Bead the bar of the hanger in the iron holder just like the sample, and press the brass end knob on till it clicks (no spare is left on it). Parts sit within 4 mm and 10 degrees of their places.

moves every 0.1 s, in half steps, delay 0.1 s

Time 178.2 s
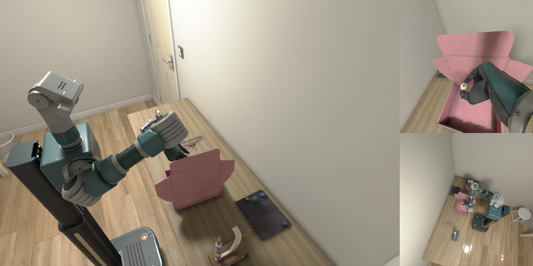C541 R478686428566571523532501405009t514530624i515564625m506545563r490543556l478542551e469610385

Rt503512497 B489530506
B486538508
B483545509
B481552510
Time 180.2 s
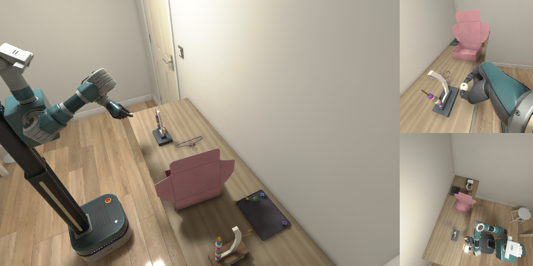C541 R382686520563571532546500411009t514531624i515564626m506545563r490543556l478542551e380610476

B495514502
hold
hold
hold
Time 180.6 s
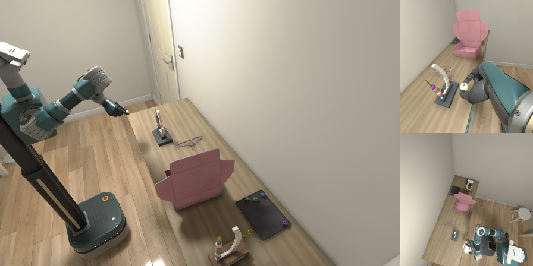C541 R377686523562571533546500411009t514531624i515564626m506545563r490543556l478542551e376610478

hold
hold
Rt502512496i502487496
hold
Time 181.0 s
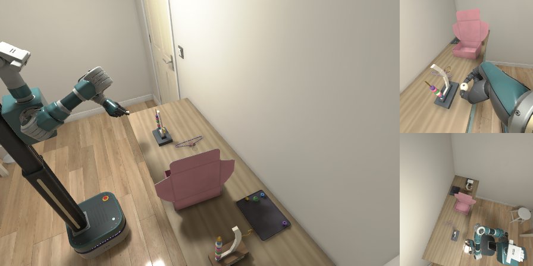C541 R378686523562571533546500411009t514531624i515564626m506545563r490543556l478542551e377610478

hold
hold
R523502512
R551504524
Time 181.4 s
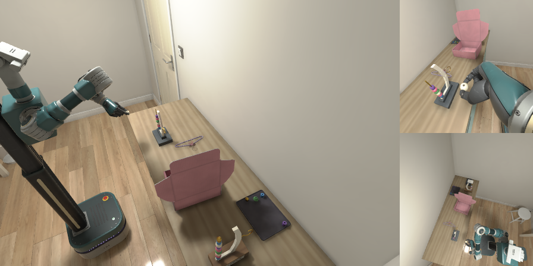C541 R378686523562571533546500411009t515530624i516564625m506545563r490543556l478542551e377610478

R579506536
R587506541501498498500
R591506542
R586506540
